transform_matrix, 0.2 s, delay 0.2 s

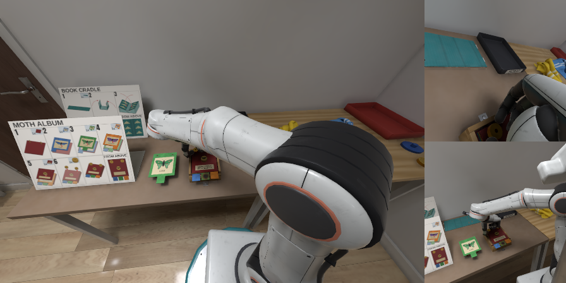R 485 266 59, 2 2 -100, 71 -71 0, 15, tips 25 41 155, 25 91 156, 9 62 101, -14 57 87, -31 57 78. Base. Camera 22 162 594, 71 4 -70, 6 -100 0
matrix: 0.707 0.707 0.018 0.485 0.707 -0.707 0.016 0.266 0.024 0.001 -1.000 0.059; gripper: 0.015; thumb: 0.025 0.041 0.155; index: 0.025 0.091 0.156; middle: 0.009 0.062 0.101; ring: -0.014 0.057 0.087; little: -0.031 0.057 0.078
base: 0.000 0.000 0.000

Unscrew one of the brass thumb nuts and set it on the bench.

matrix: 0.996 -0.084 0.011 0.485 -0.084 -0.996 -0.002 0.268 0.012 0.001 -1.000 0.056; gripper: 0.012; thumb: 0.025 0.042 0.154; index: 0.025 0.087 0.157; middle: 0.008 0.062 0.106; ring: -0.014 0.057 0.094; little: -0.030 0.056 0.085
